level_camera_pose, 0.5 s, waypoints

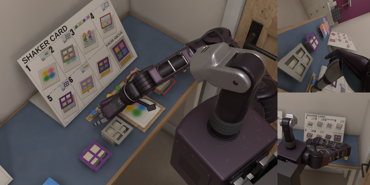R -109 1062 639, -37 88 30, -71 -7 -70, 60, tips 12 -10 103, 13 88 104, 6 37 63, -8 34 55, -18 33 50. Base. Camera 1150, 0 82 57, 100 0 0
R473766410463588530429493430060t500500500i500500500m500500500r500500500l500500500 B500500500

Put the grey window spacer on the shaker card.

R481766403473594520436499423060t500501500
